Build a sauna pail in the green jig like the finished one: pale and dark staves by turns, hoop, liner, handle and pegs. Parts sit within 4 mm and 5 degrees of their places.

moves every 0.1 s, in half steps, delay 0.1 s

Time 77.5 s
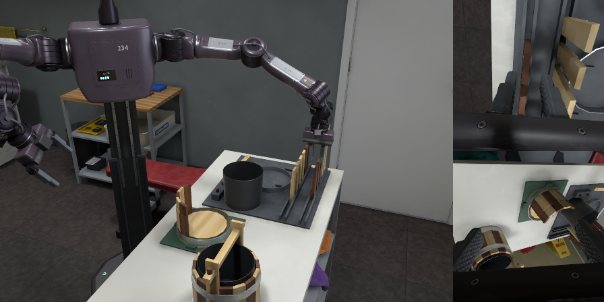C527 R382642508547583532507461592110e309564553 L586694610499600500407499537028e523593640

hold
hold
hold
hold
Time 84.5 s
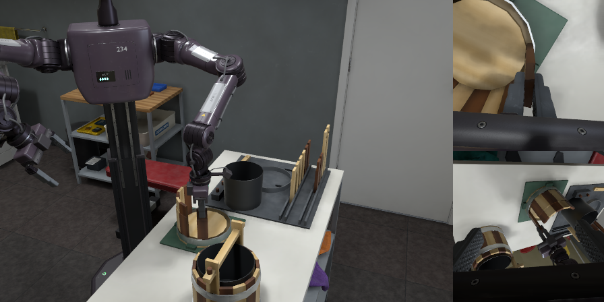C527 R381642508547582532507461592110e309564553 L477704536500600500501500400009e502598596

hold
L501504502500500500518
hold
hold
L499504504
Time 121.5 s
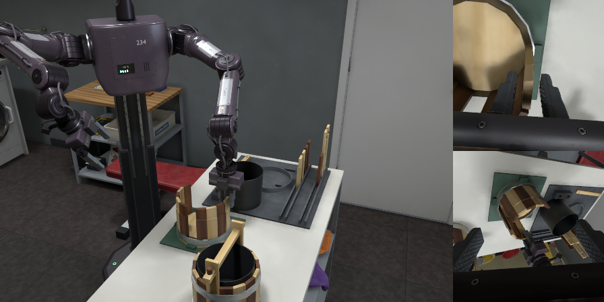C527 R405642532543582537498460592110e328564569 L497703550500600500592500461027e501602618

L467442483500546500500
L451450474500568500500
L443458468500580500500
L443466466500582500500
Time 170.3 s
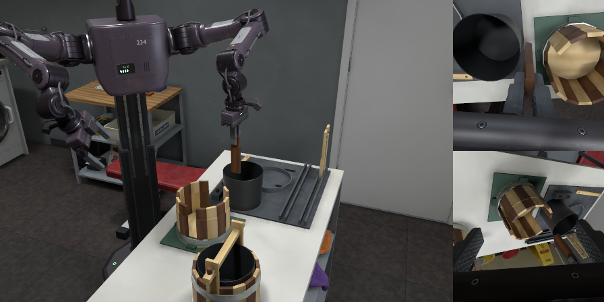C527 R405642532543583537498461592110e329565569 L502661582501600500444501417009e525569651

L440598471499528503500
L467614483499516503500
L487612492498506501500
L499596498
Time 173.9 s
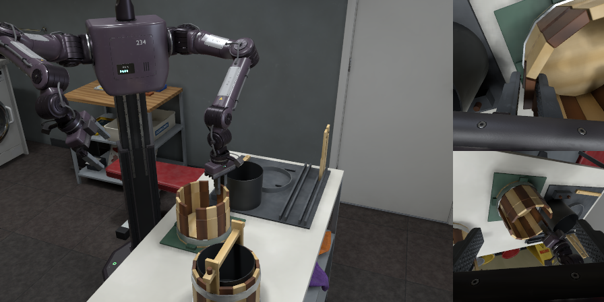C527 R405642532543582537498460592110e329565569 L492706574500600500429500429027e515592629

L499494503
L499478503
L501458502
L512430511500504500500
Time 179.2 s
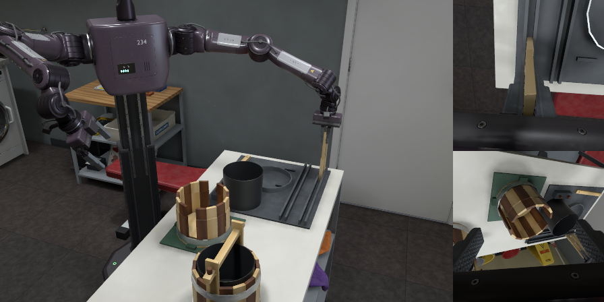C527 R406642532543583537498461592110e329564569 L601690647500600500408500538009e531594668

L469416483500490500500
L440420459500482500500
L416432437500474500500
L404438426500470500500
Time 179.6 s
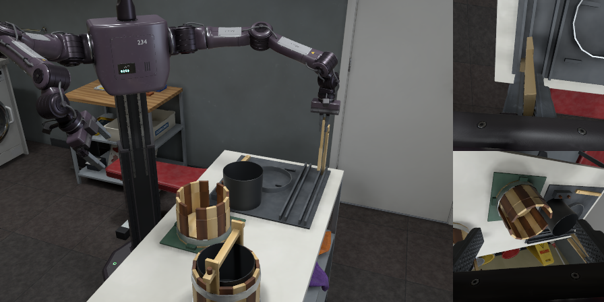C527 R406642532543583537498461592110e329564569 L593673640500600500404500529009e532583681

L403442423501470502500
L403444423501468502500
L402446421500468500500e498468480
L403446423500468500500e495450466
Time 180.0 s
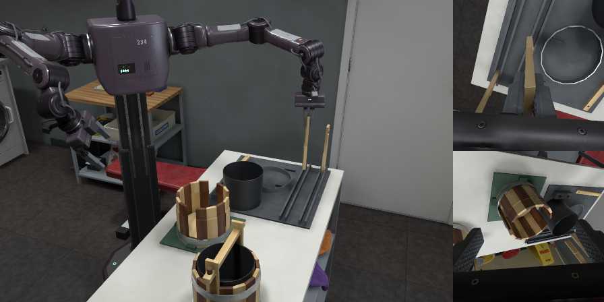C527 R406642532543583537498460592110e329564569 L575662625500600500400500508009e531581683

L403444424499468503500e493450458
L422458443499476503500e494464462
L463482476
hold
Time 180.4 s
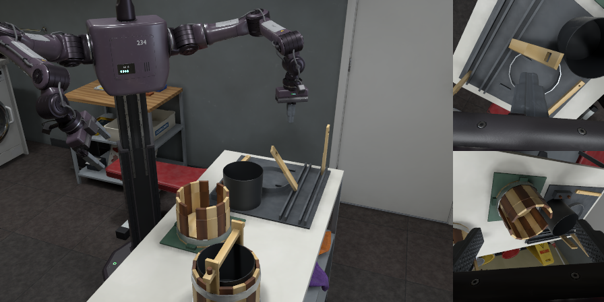C527 R405642532543583537498460592110e329565569 L556651609500600500401500487000e530572678

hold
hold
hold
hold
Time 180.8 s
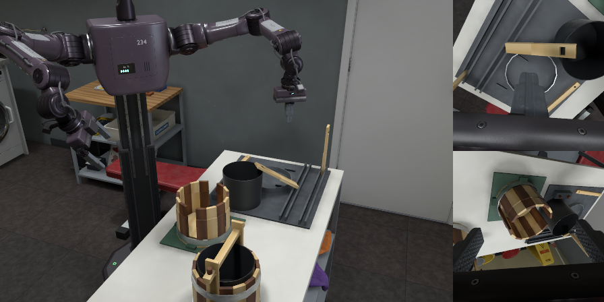C527 R406642532543583537498461592110e329564569 L555651609500600500401500486000e530572678

L485512499504500492526
L472532499507498483500
L456556500511496471500
L442576498515494461500
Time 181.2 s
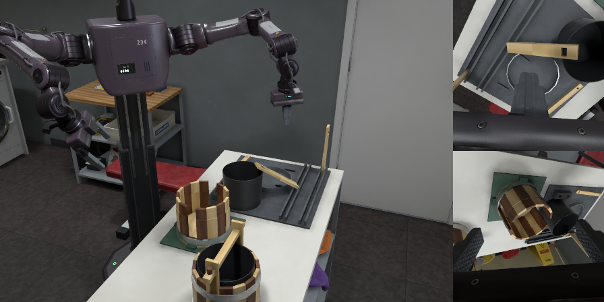C527 R406642532543583537498461592110e329564569 L553655608506600503401506486000e530572677

L433586495517494455500
L430586493517494455500
L430584493517494455500e457520344
L433584495517494455500e434540330
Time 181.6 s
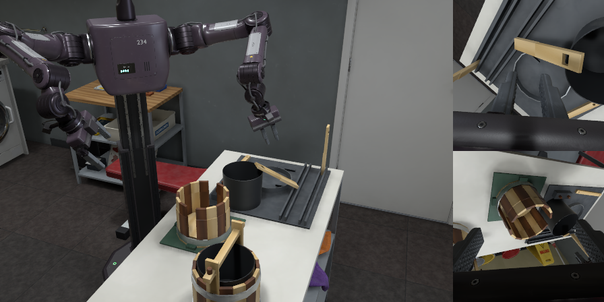C527 R406642532543583536498461592110e329564569 L540673607536592516409539484026e528573659

L437576495515496457500e417558344
L444564495511498463500e400560362
L460546499506498473500e411546401
L475526500503498484500e436532441
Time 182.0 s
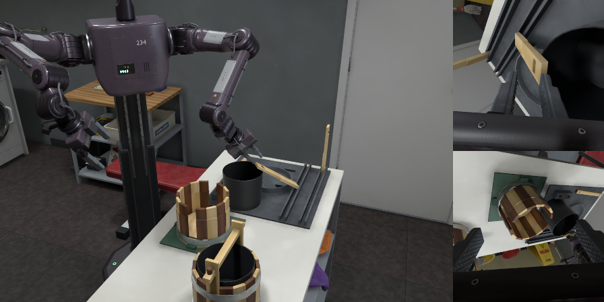C527 R405642532543582537498460592110e328565569 L526690606563573527427567488026e511584625

L488510502502500493500
hold
hold
hold
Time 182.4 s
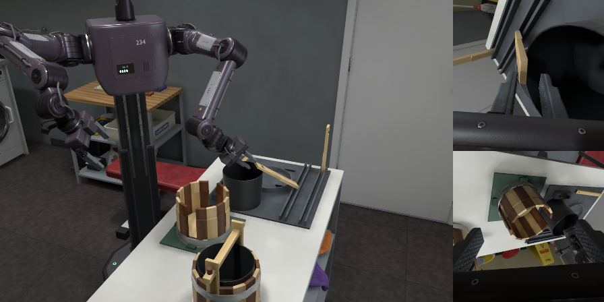C527 R405642532543582537498461592110e328564569 L523694605568567528432573489026e503588618

hold
hold
L501500502
L503500503
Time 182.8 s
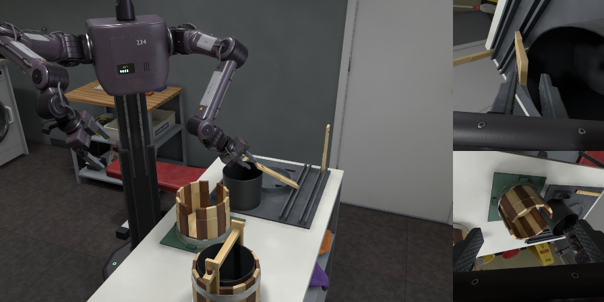C527 R405642532543582537498460592110e328564569 L523694605568568528432573489026e503588618

hold
hold
hold
L511506507500498500500
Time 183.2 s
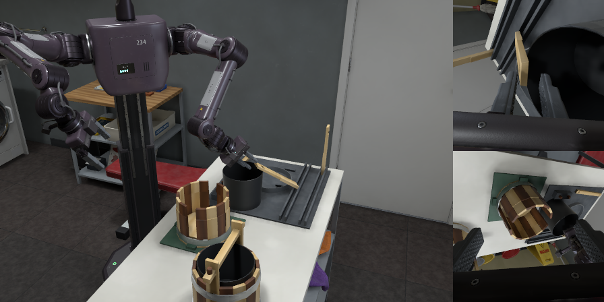C527 R405642532543582537498460592110e328564569 L523694605568568528432573489026e503588618

L523512511
L530518513
L530520515
L528518514
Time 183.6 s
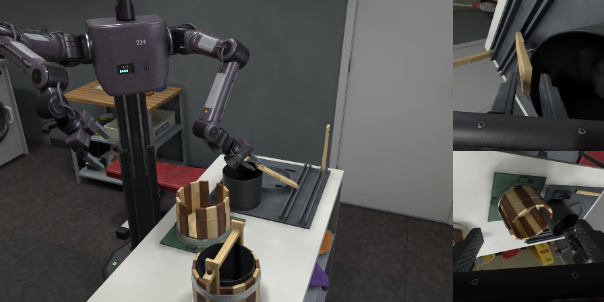C527 R405642532543582537498460592110e328564569 L529698607568568529432573489026e505590620

L520514510
L511506507
hold
L499498503
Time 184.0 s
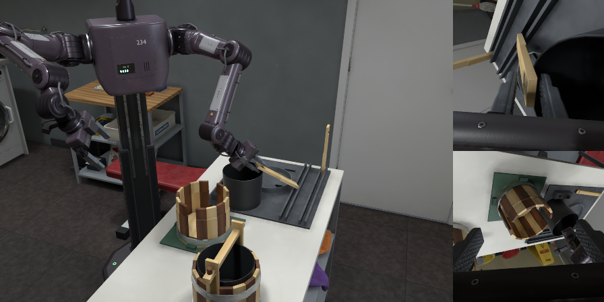C527 R406642532543582537498461592110e328564569 L532700609568568529432573489026e506591621

L499498503499500498474
hold
hold
hold
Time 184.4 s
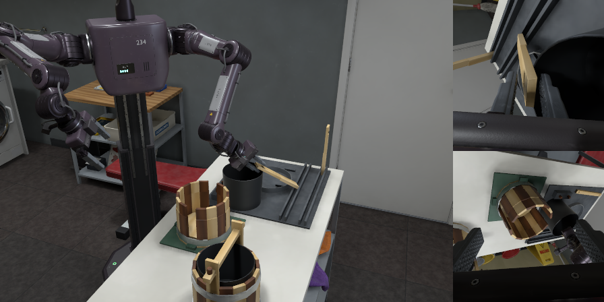C527 R405642532543582537498460592110e328564569 L532700609568567529433573488026e506591621

hold
hold
hold
hold
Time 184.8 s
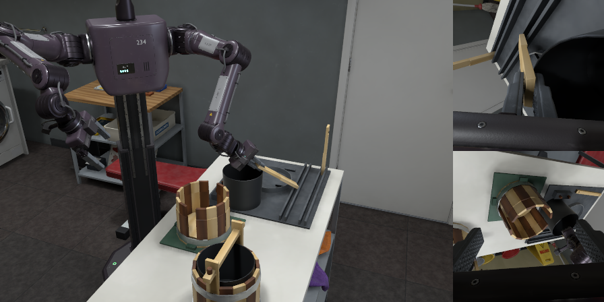C527 R405642532543582537498461592110e328564569 L532700609569566529434574489010e505591620

hold
hold
L510486505
L520468504497498505500
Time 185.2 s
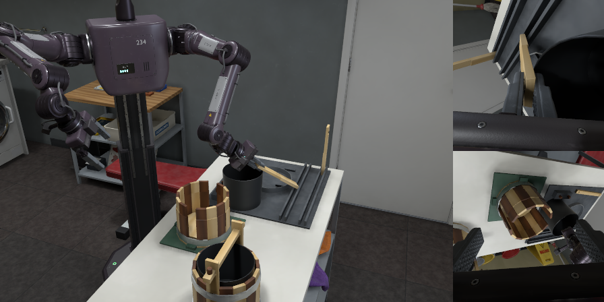C527 R405642532543582537498460592110e328564569 L532699609569566529434574489010e505591620

L522444497492494509500
L518422486488492508500
L499404466482486510500
L480392446475480513500
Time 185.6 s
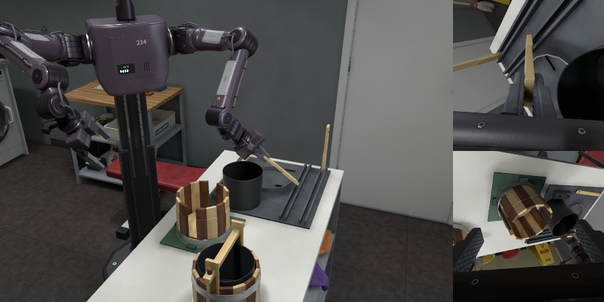C527 R406642532543582537498460592110e328564569 L536686606564572527431569481009e512581627

L470386434471476516500e503430528
L464388434474474517500e492432520
L455394428474474517500e478438505
L445404423475472519500e460434492
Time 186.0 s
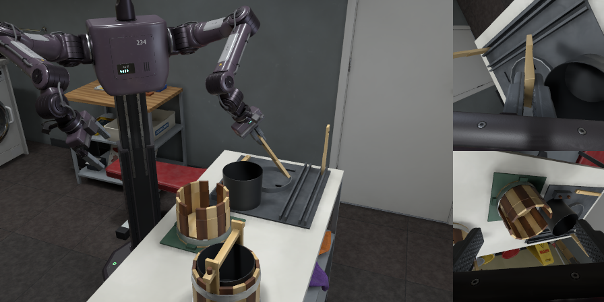C527 R405642532543582537498460592110e328564569 L528659589547586521429551451009e513561635

L433416419475472521500e446440478
L424426416475470521500e446458471
L410442414477470520500e443474462
L404456412481472519500e445494453
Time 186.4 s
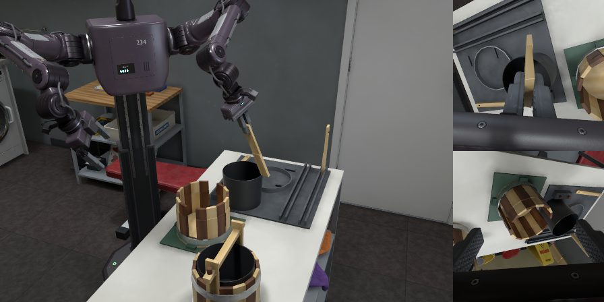C527 R405642532543582537498461592110e328564569 L514644573531594514435532431009e505552632

L397470412483474520500e442508445
L392486416483474520500e436512445
L390496416485476520500e433522444
L391502420487476519500
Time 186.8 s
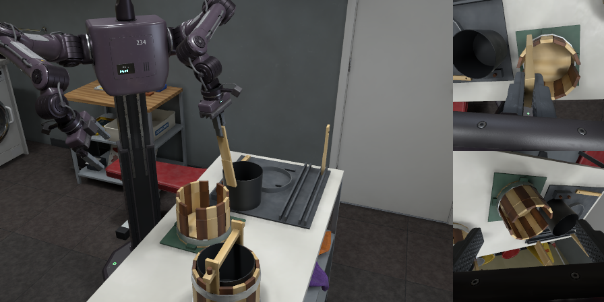C527 R405642532543582537498460592110e328564569 L488638550513599506449512415009e489552620

L399504430490478516500
L413504440492482513500
L440502459493488511500
L465500478496492508500
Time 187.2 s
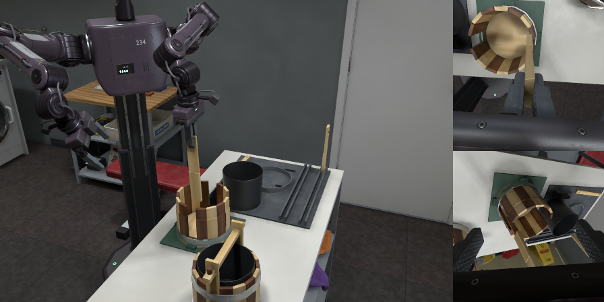C527 R405642532543582537498460592110e328564569 L469639537503600502460502408009e479558612

L487500494
hold
hold
hold
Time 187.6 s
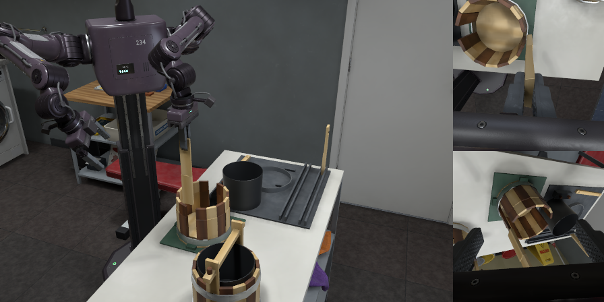C527 R405642532543582537498461592110e328564569 L467639534500600501462501407009e475560610

hold
hold
L501500508
L503500509
L503500509
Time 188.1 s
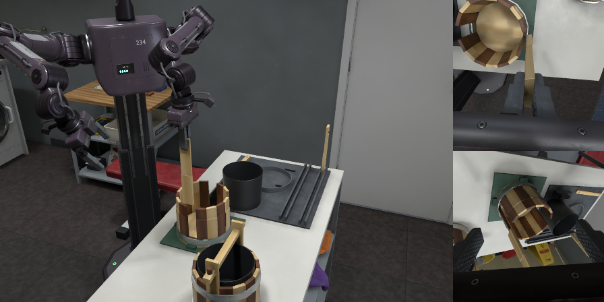C527 R405642532543582537498460592110e328564569 L466640534500600501462501407009e475560610

hold
hold
hold
L502514506
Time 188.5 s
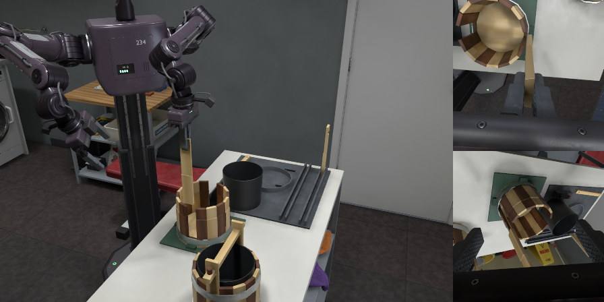C527 R405642532543582537498460592110e328564569 L467640535500600501462501407009e475560610

L502534506
L502562506
L502582506498500501500
L500592506
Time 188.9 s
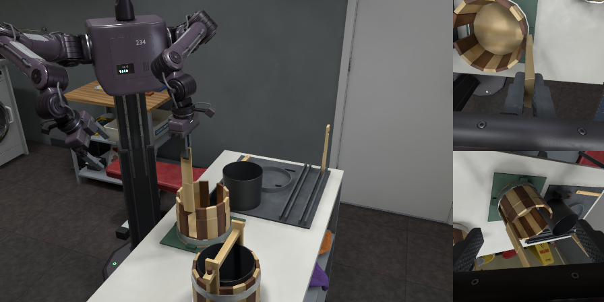C527 R405642532543582537498461592110e328564569 L467650535500600501462501407009e477564609

L500592506
L503584508
L503572509
L504552511
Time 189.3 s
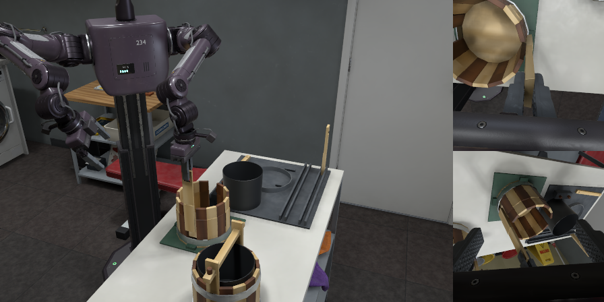C527 R405642532543582537498460592110e328564569 L467671535500600500462500408009e480577607

L504530511
L503512509
hold
hold
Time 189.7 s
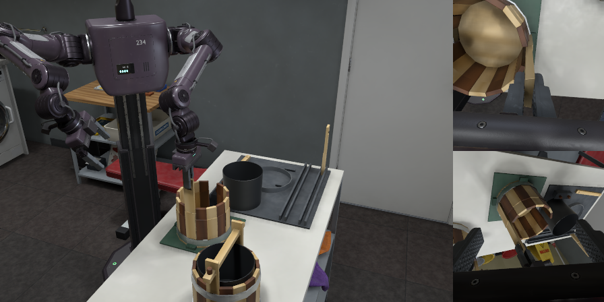C527 R405642532543582537498461592110e328564569 L467676536500600500462500408009e481579607

hold
hold
hold
L501496504
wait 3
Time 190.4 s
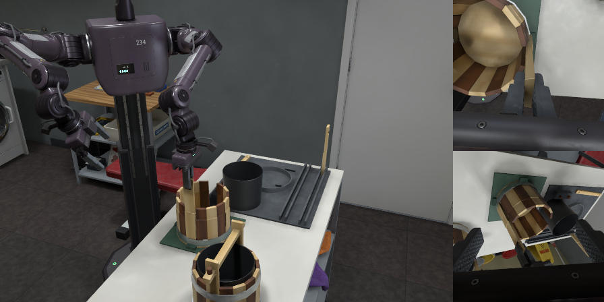C527 R405642532543582537498460592110e328564569 L467675536500600500462500408009e480579607

L503500509
L505504515
L505504515
L504504511
L503510508
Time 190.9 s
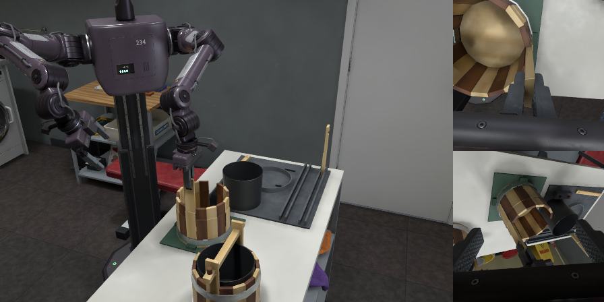C527 R405642532543582537498460592110e328564569 L468676537500600500462500408009e483579608

L502518506
L502524506
L501526504
L500524506
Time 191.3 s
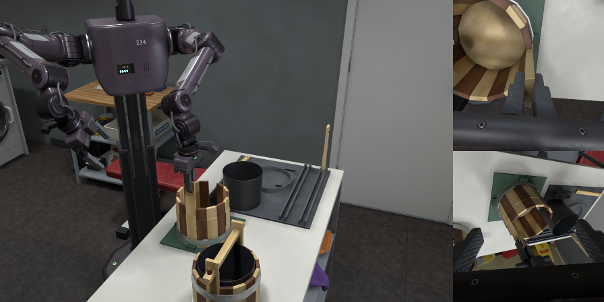C527 R405642532543582537498460592110e328564569 L468680538500600500462500408009e482581607

L502518506
L502510506
hold
hold
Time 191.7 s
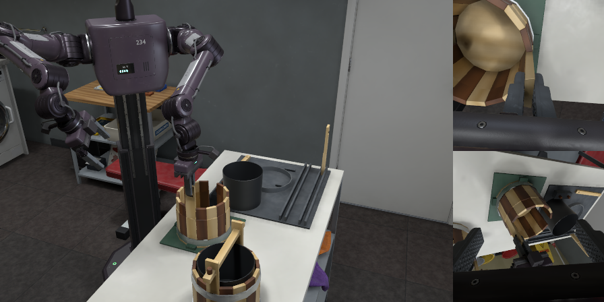C527 R405642532543582536498461592110e328564569 L468683538500600500462500407009e482584607

hold
L501510504500500500518
hold
hold
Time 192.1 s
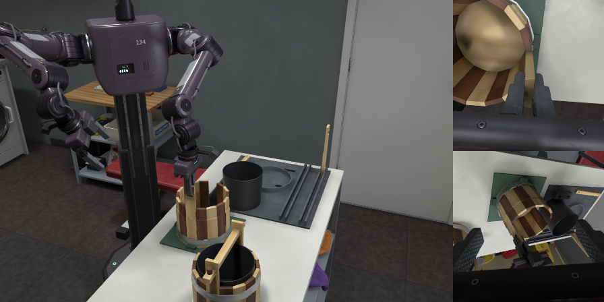C527 R405642532543582537498460592110e329564569 L468683538500600500462500407009e481584607

hold
hold
hold
L501484508
